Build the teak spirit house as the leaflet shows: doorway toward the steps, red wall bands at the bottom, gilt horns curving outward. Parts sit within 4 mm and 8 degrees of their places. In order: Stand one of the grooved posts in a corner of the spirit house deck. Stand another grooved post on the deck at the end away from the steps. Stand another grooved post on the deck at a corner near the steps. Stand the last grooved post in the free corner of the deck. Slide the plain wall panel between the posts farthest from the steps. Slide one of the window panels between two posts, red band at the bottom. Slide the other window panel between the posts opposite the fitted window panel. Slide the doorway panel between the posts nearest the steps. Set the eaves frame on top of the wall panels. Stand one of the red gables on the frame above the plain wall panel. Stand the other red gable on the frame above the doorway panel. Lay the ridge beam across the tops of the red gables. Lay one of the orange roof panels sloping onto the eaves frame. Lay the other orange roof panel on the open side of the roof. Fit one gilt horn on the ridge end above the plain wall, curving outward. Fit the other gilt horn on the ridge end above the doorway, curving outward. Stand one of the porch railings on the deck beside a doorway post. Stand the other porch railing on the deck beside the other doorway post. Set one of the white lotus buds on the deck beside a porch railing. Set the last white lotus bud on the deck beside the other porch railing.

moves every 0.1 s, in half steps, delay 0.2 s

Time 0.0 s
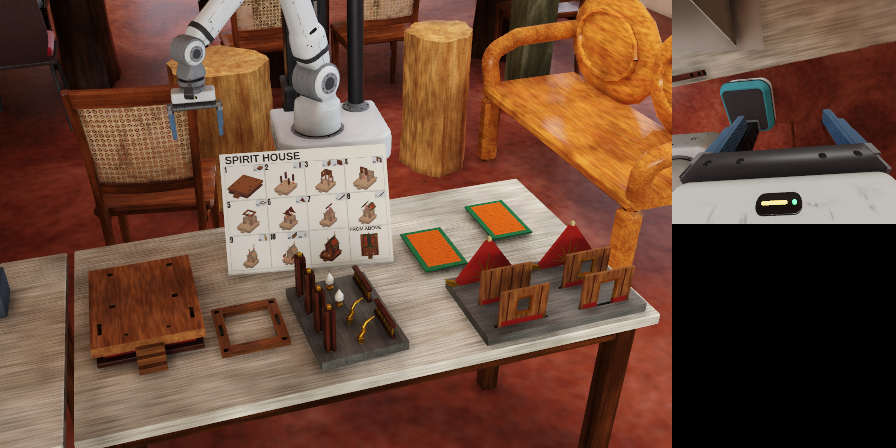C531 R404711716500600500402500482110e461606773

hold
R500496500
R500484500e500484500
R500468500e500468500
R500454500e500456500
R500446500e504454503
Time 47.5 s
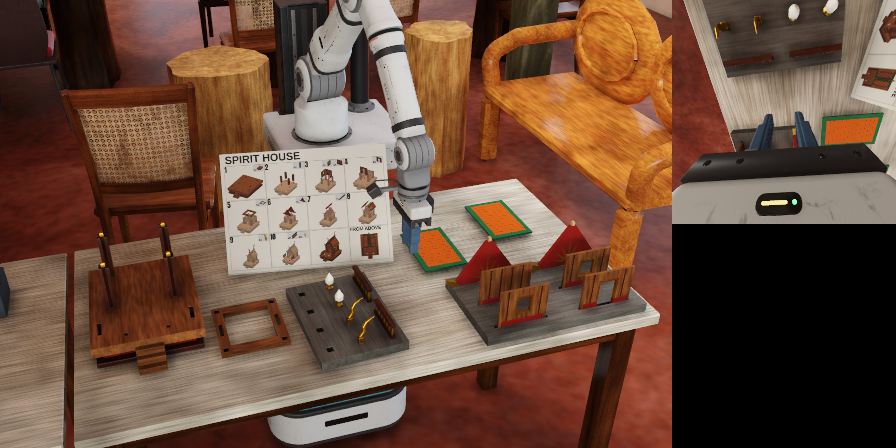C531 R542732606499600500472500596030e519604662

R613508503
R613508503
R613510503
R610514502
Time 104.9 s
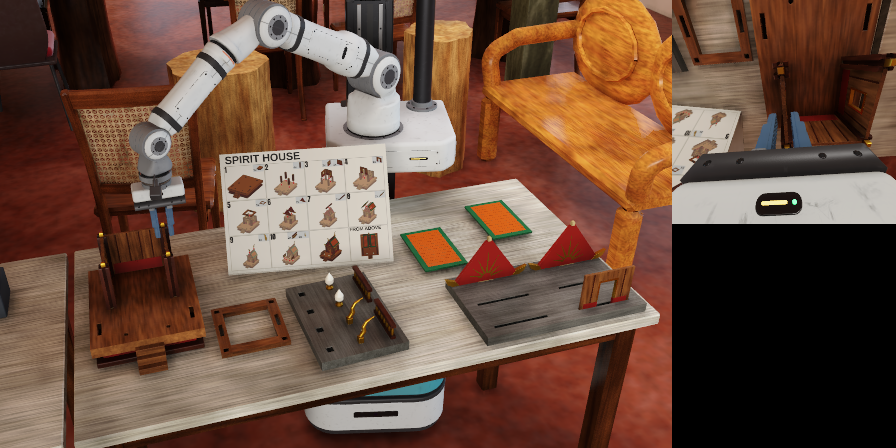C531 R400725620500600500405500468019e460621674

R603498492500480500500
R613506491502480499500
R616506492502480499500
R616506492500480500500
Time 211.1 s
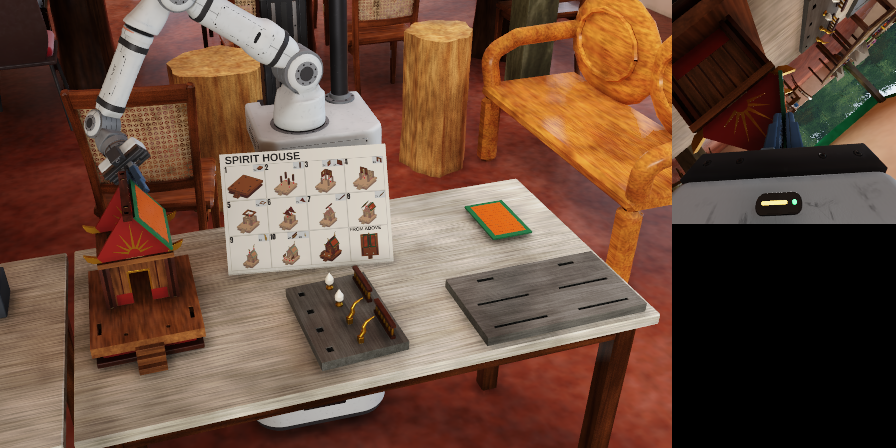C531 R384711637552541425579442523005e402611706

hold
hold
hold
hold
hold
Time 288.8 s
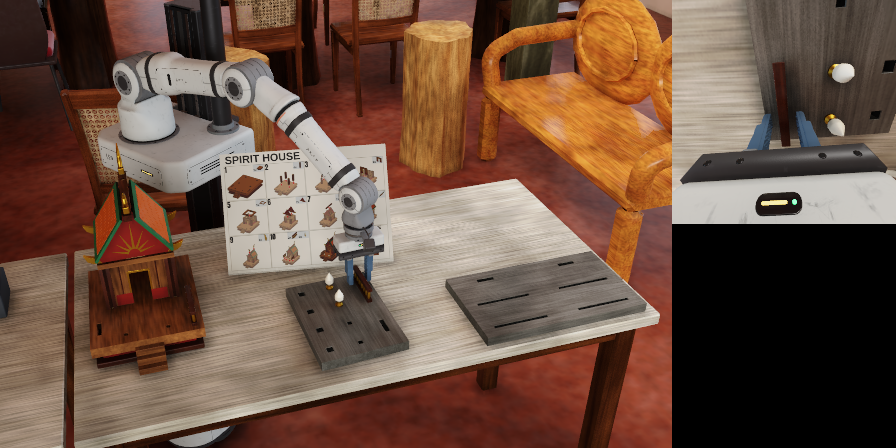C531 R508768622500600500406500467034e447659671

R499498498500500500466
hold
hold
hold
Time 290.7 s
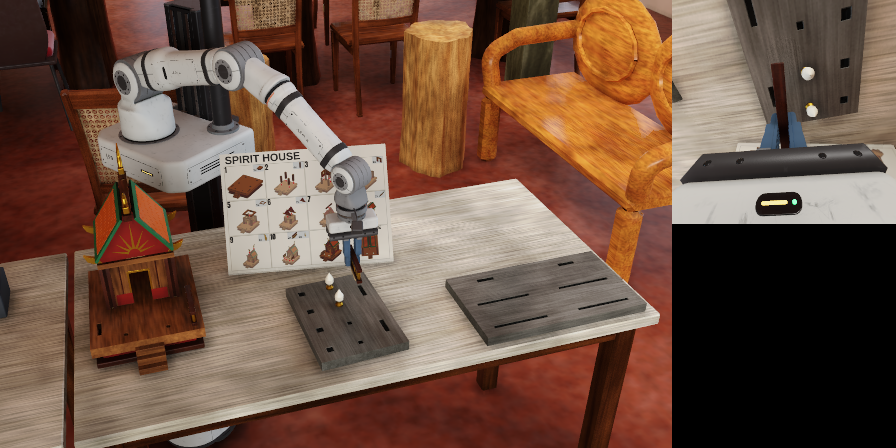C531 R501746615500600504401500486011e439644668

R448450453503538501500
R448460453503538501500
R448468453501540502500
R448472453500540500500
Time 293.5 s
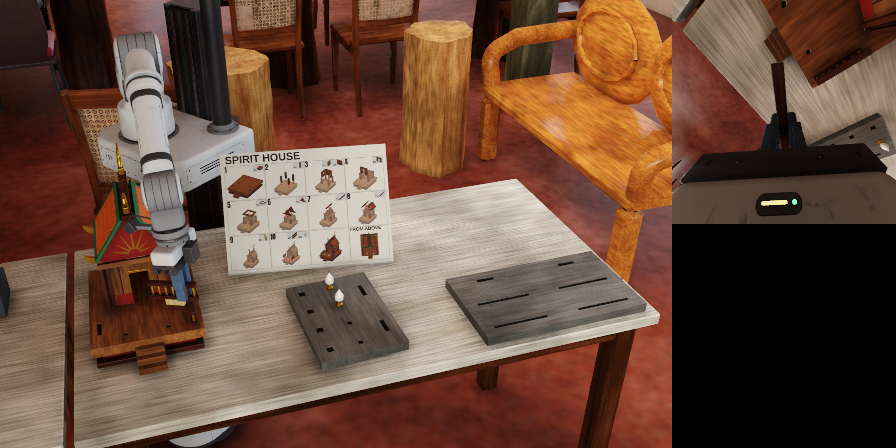C531 R413727556507600493534505594011e390631644

R431498494504540498500
R431502499504540498500
R430506501504538500500
R432510505504538500500
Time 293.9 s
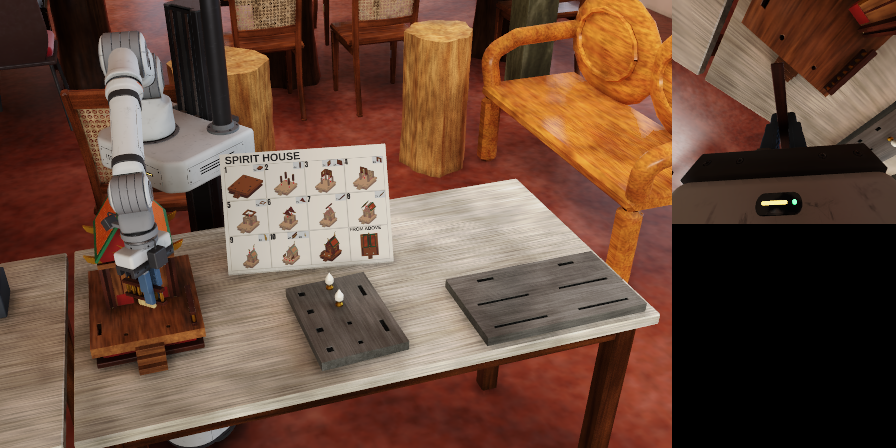C531 R398727555506600493559502581011e383630643

R432514509504540500500
R434524517505540502500
R435532524505538502500
R435544531506538503500
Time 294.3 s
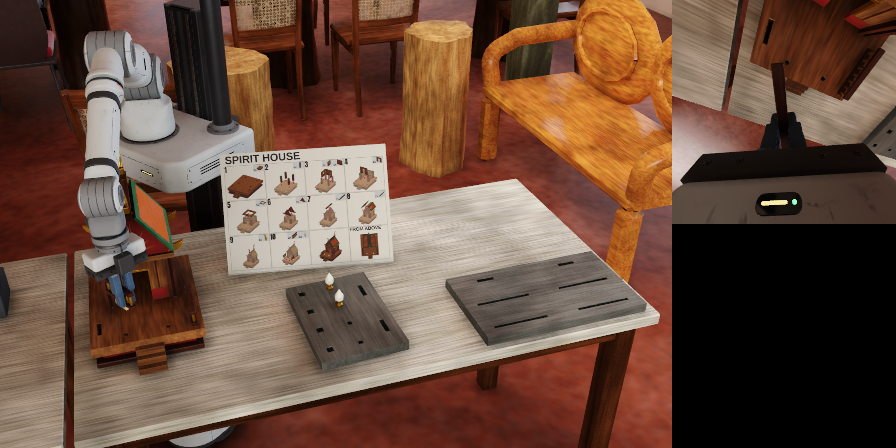C531 R386730556505600495577500563011e376629642

R436554537506538503500
R441566543506536503500
R453568544505530504500
R470560532504520503500
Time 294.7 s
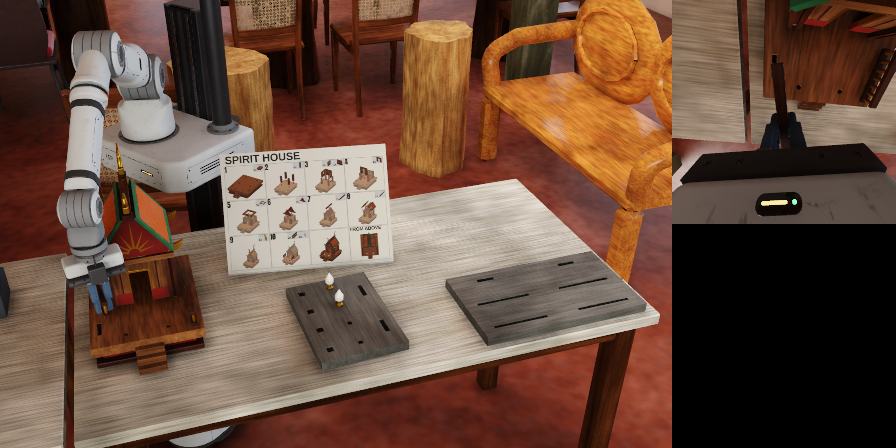C531 R372740563502600498592499540011e370630642

R487546518
R497526506501502502500
hold
R500500500
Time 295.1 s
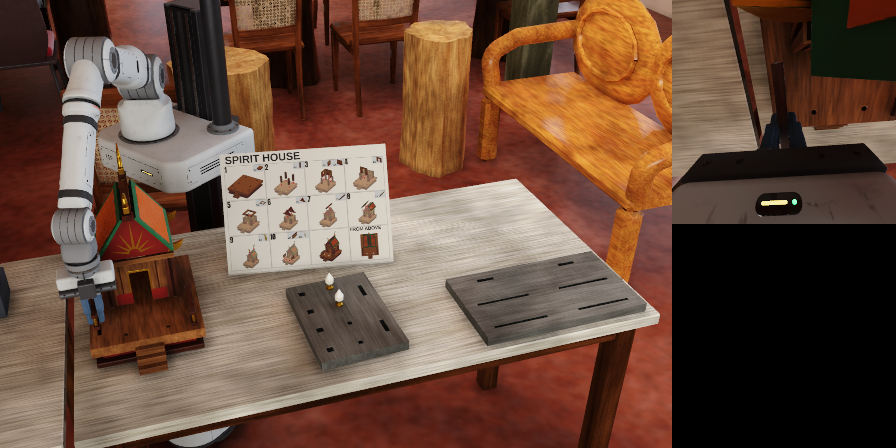C531 R367752569500600501596500528011e368633640

hold
R500500500
hold
hold
R501508497
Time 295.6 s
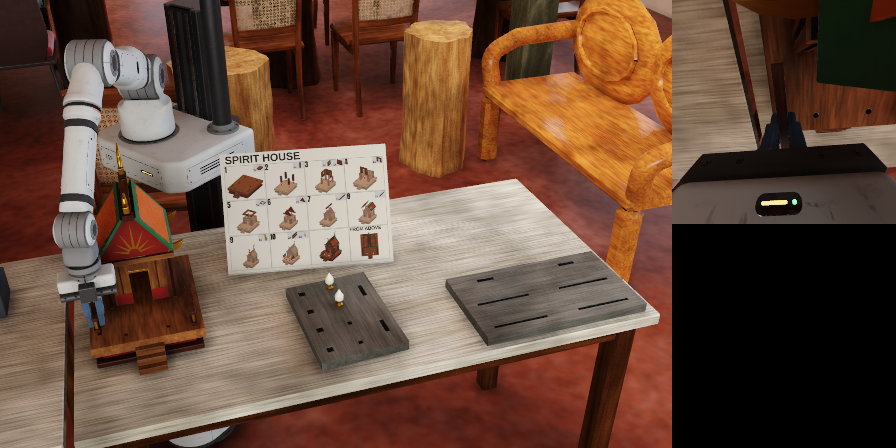C531 R367752569500600501596500528011e368633640

R500518496
R500522496
R499520498
R500522500
R500524500499500498500
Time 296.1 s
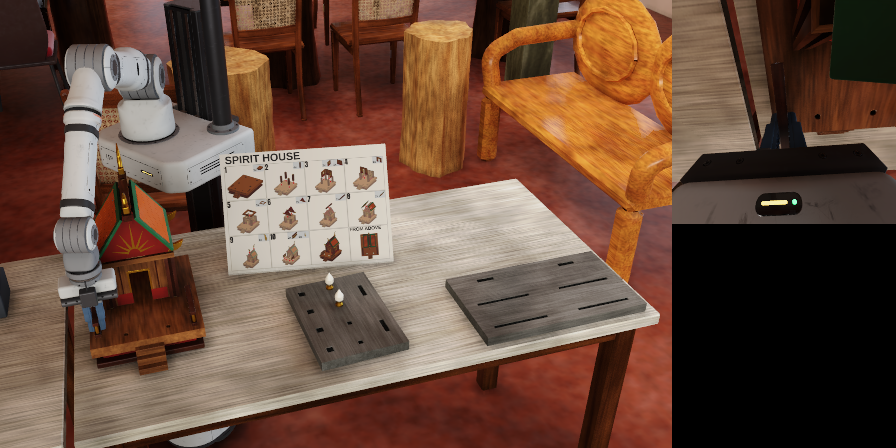C531 R367755568500600501596500528011e368636639

R500516500
hold
hold
R500502500498500501514
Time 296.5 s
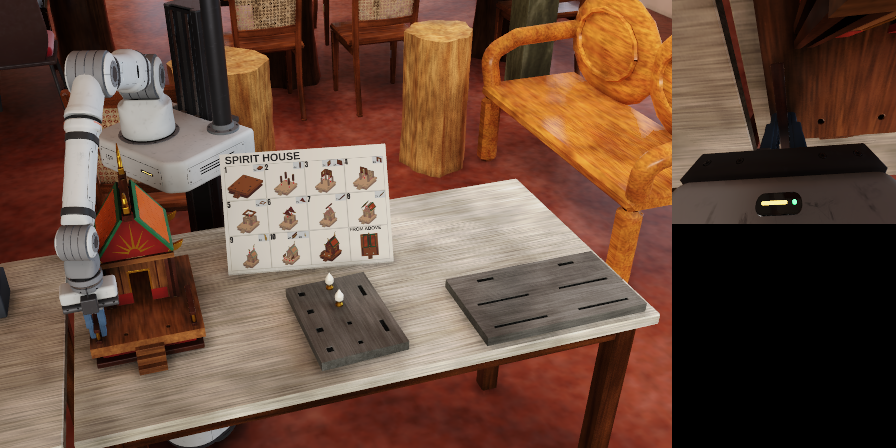C531 R367759568500600501596499528011e368639638

hold
hold
hold
hold
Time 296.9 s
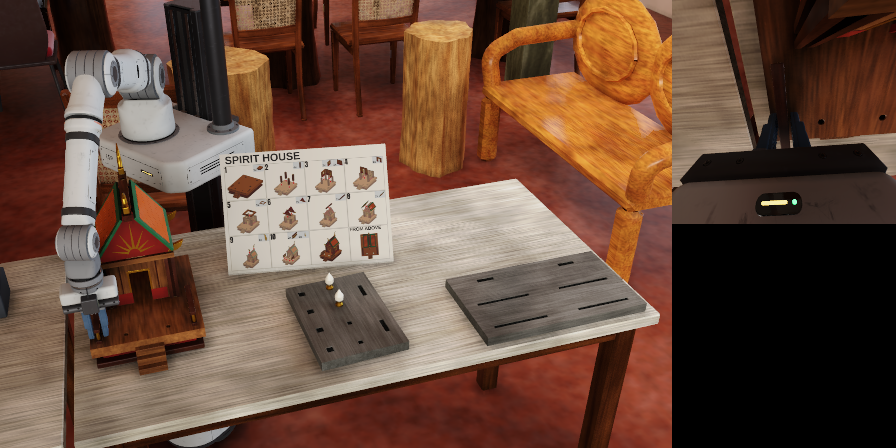C531 R367759568500600500596500528025e368638638

hold
R500478500
R501454502
R501434502
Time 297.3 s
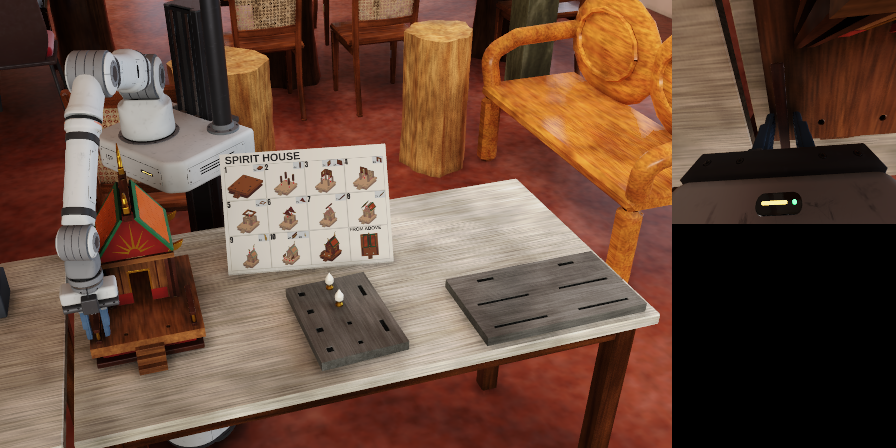C531 R367758568500600500596500528025e368637638

R502432499
R507442492500496500500
R515456485499488498500
R530460475497478499500
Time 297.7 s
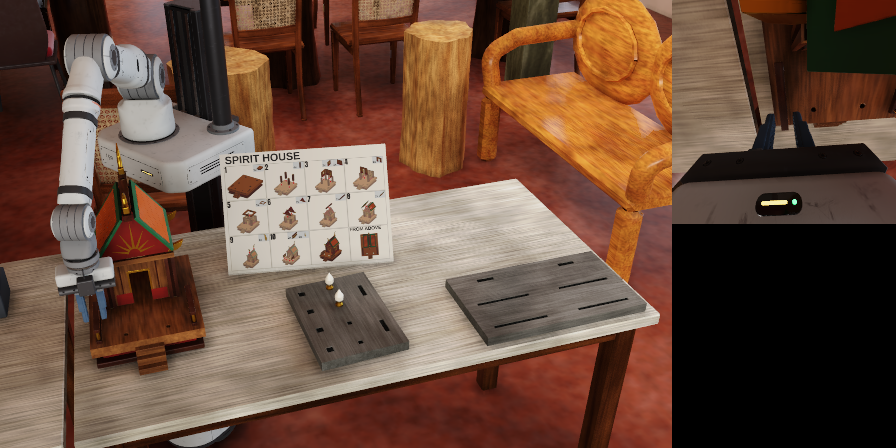C531 R367745567500600500596500529025e369629642

R545454465496468500500
R558454469496462500500
R562460476497460499500
R567466484500460500500
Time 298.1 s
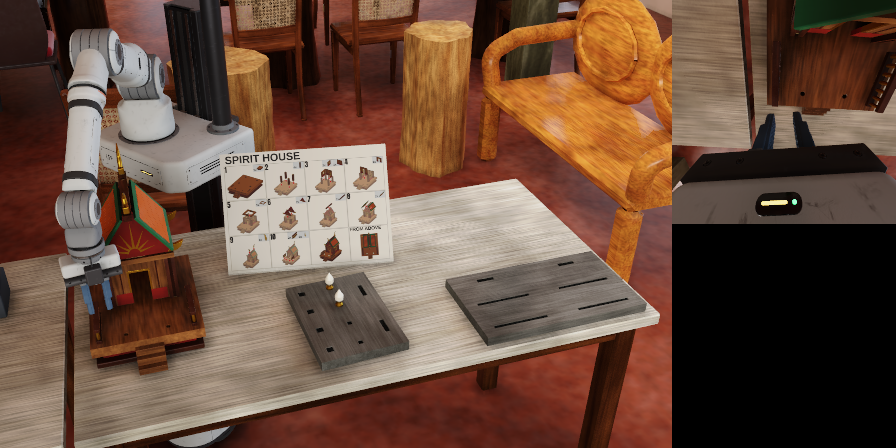C531 R378735561501600497586501552025e373628643

R569472492501460502500
R573480504502460504500
R572486511503460505500
R571492518503460505500
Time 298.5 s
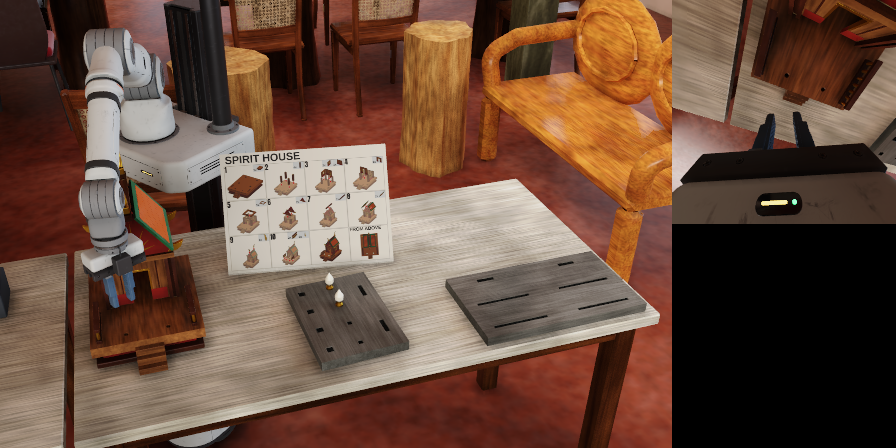C531 R392729560500600498567502574025e380628643

R570498521503460505500
R569504526503460505500
R565508528501462506500
R564510529501462506500
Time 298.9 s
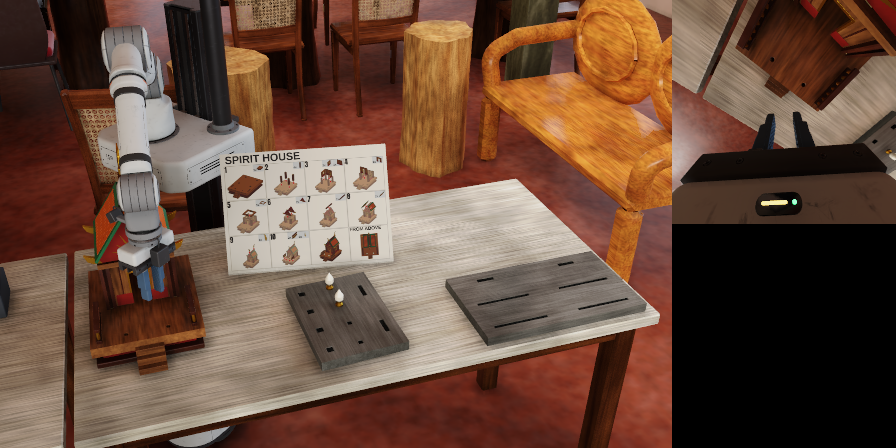C531 R407729564496600500543502590025e389628645

R562512530501460506500
R559514529500460504500
R556514529500460504500
R554514528498462505500
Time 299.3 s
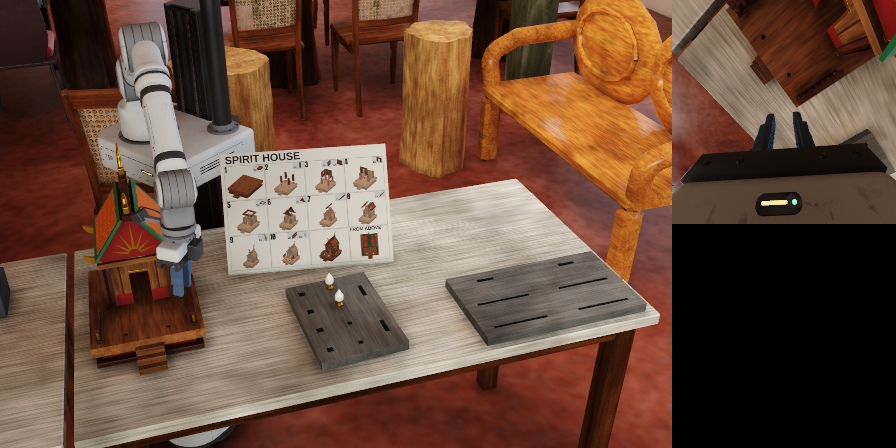C531 R418732570492600498519503598025e397627648

R555514527498462505500
R554514525497460504500
R554516525497460504500
R552514524497460504500
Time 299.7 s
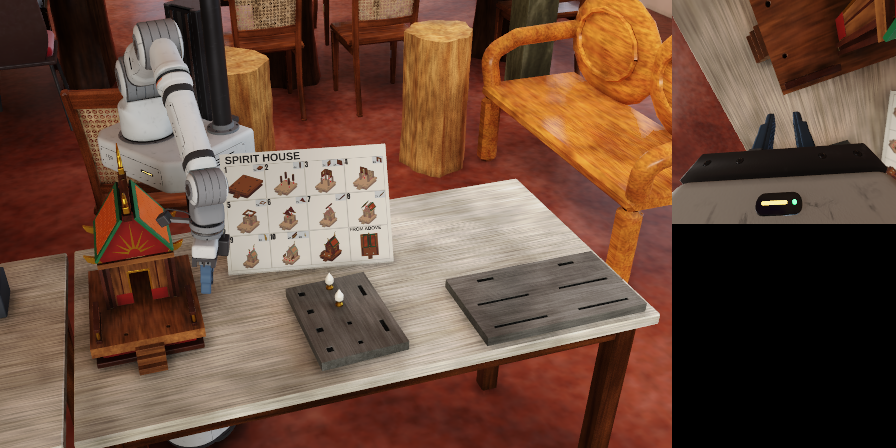C531 R430735575490599495490504599025e404627651

R552514524497460504500
R553514522496460505500
R553514522496462505500
R554514521496462505500
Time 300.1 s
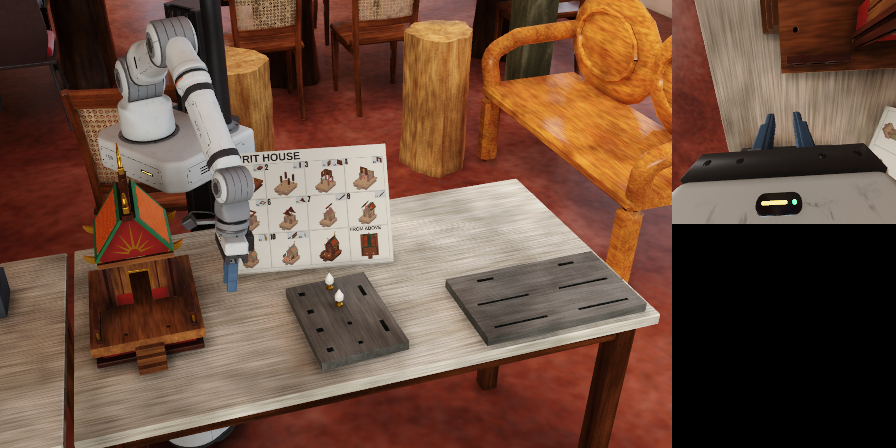C531 R440738580489599489462506592025e411627654

R555514522496460505500
R554514521496460505500
R556512520496460505500
R559512521496460505500
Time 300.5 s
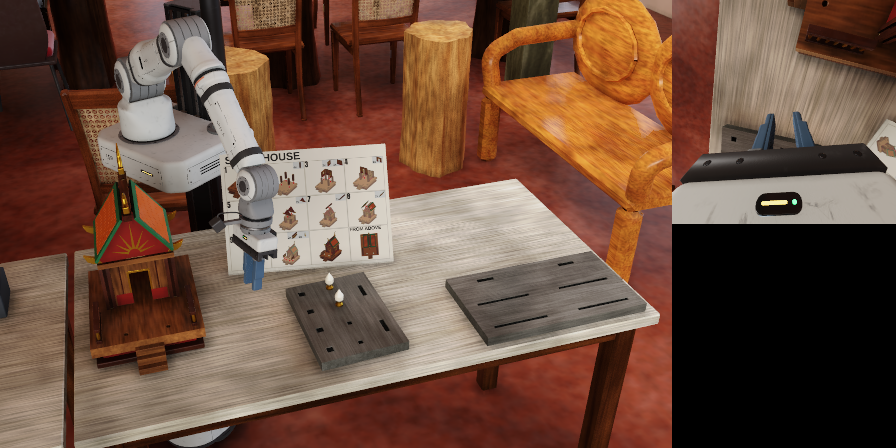C531 R452741584489598483437507577025e418628658

R559512521493462504500
R559512521493462504500
R560512522494462506500
R562512521494460506500
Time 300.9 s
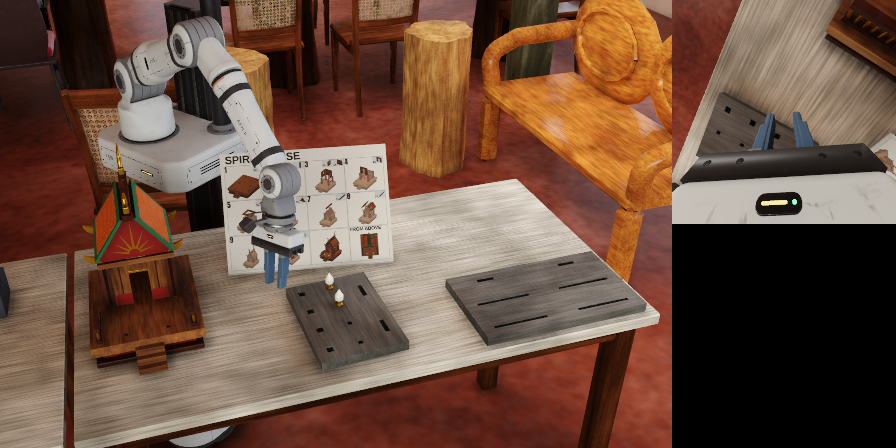C531 R464744589492597476417507556025e424630661

R562512523494460506515
R563512525493460504500
R563512525493462504500
R566512526492462507500
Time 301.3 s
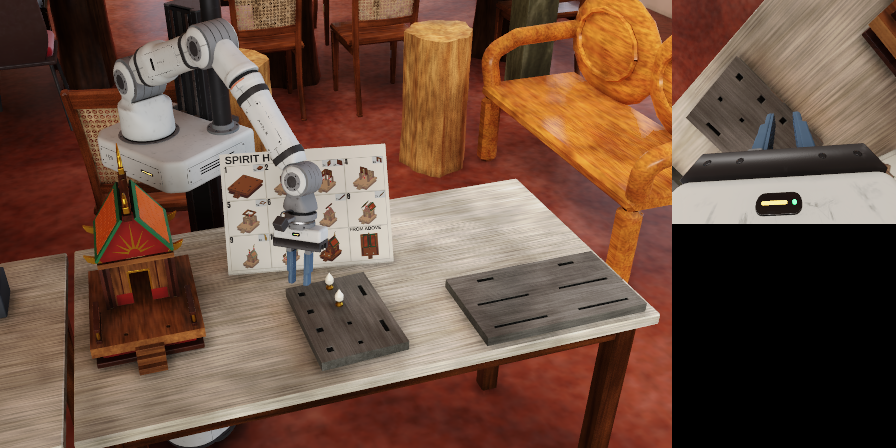C531 R477746593496595470405505530025e431632665

R567512527492462507500
R563510528494466506500
R554510523493470504500
R535520515495480503500
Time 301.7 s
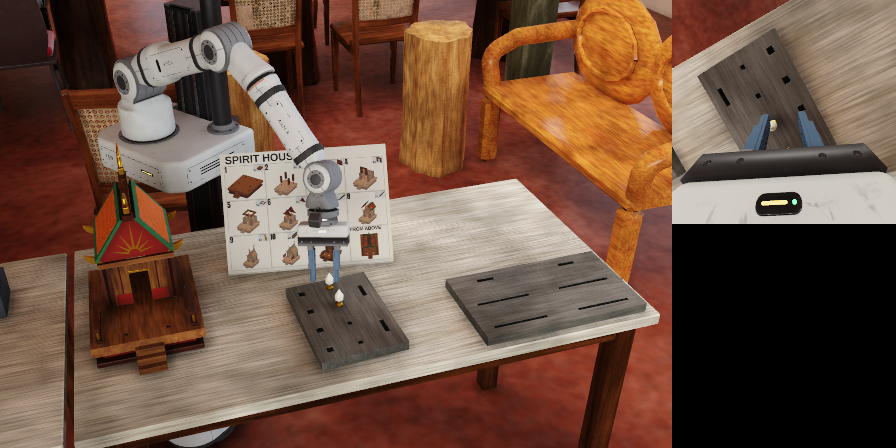C531 R491749599500594465400501503040e437636670

R517526507498490501500
R505518502
hold
R500500500
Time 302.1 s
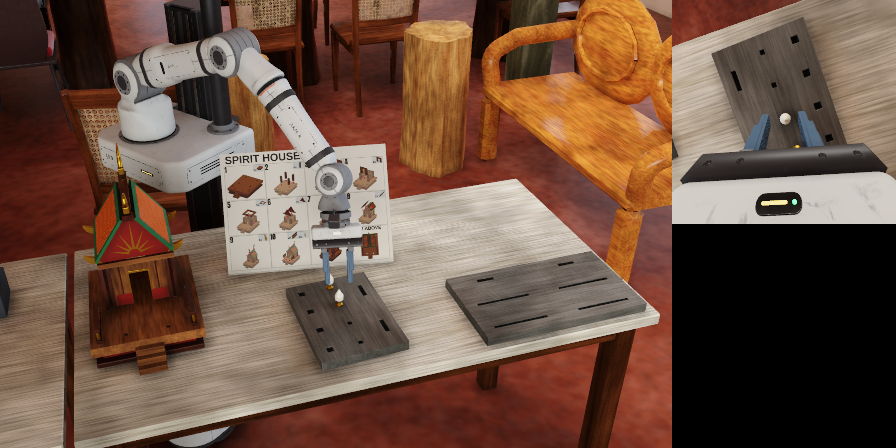C531 R496753601503593463400500493040e440640671

hold
hold
hold
R499514498
R499532498
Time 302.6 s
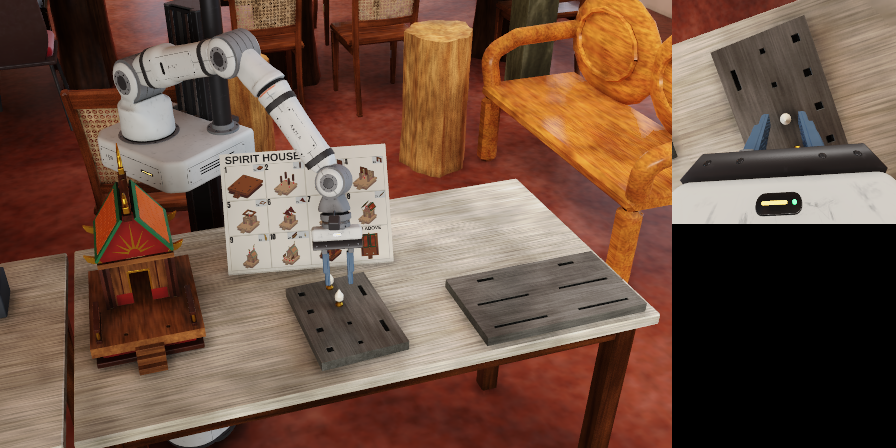C531 R496753601503593463400500493040e440640671

R499546498
R499550498498500501500
R499546498
R500538500
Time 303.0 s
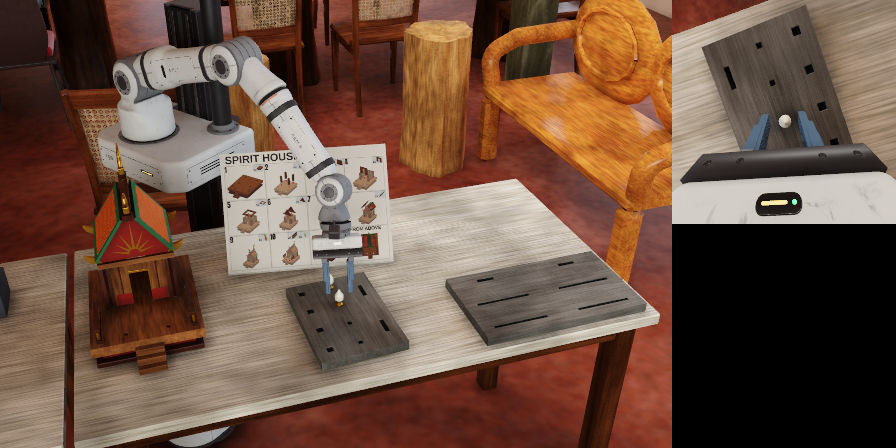C531 R496761600502593463400500494040e441646669

R500520500
hold
hold
R500500500500500500460
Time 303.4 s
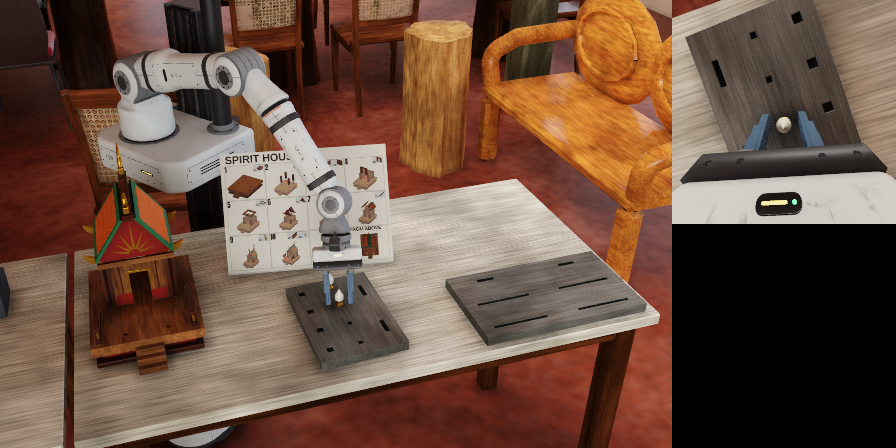C531 R496767600502593462400500493040e442650669

hold
hold
hold
hold
hold
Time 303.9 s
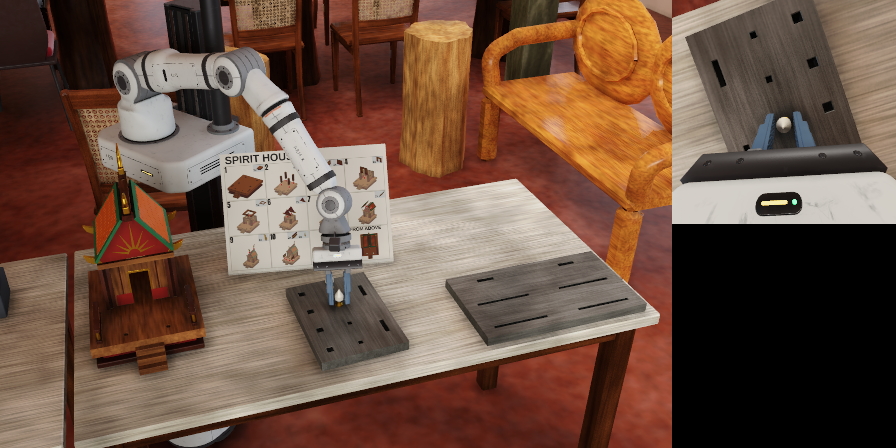C531 R496767600502593462400500494019e442650669

hold
hold
R500478500
R500458500
R499448498501498502500
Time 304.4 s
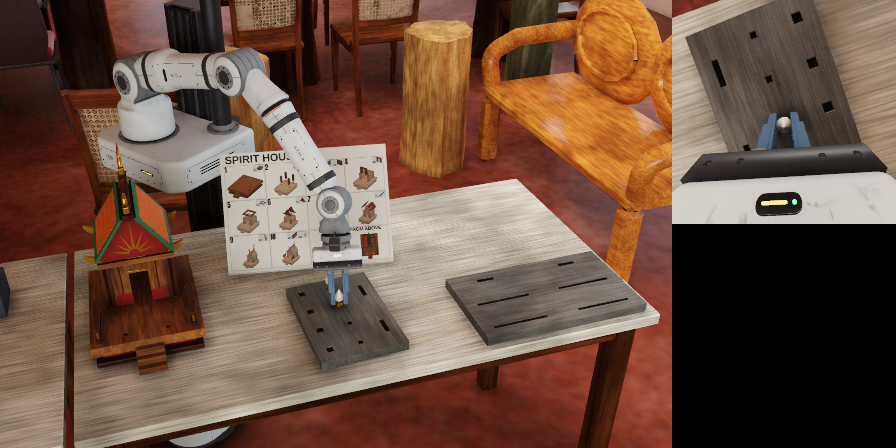C531 R496765600502593462400500494018e442649669

R495454496502496504500
R486460487505488504500
R476464477507478508500
R461468466510470510500
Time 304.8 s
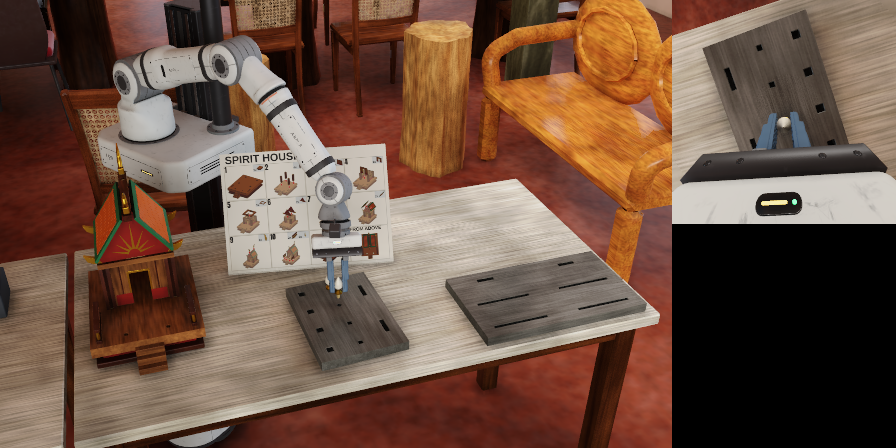C531 R495756599502593464401498489018e440642669

R450470461511468512500
R440472460514466513500
R435476460515466510500
R430478458515464508500
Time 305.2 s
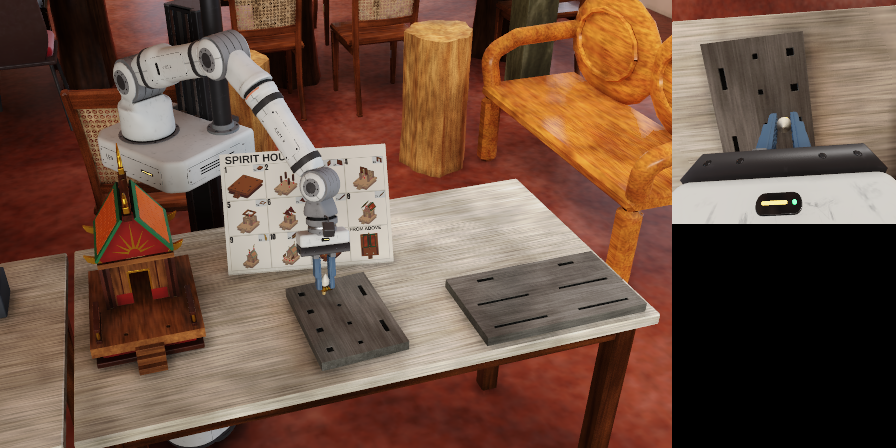C531 R485749592502596472406492467018e433638664

R424478457513464507500
R422476456512464505500
R422476456513464502500
R419474455512462501500
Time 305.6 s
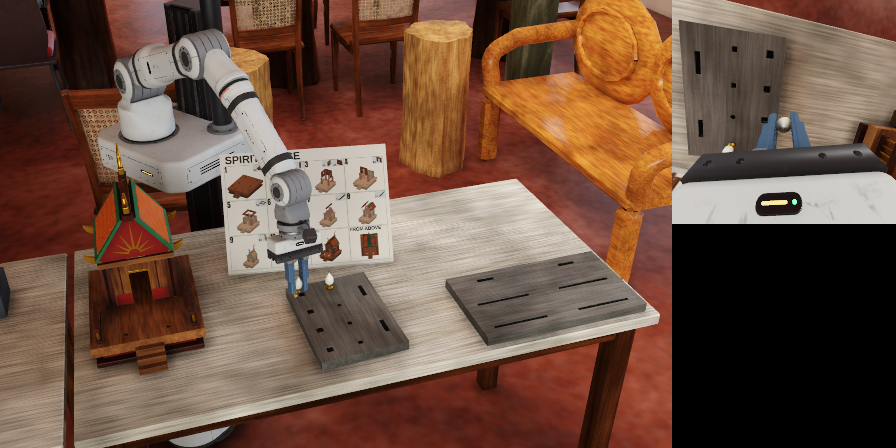C531 R469745583503598482418492443018e423635657

R416472454508462498500
R415468457505462497500
R415468457503462496500
R416468459500460496500
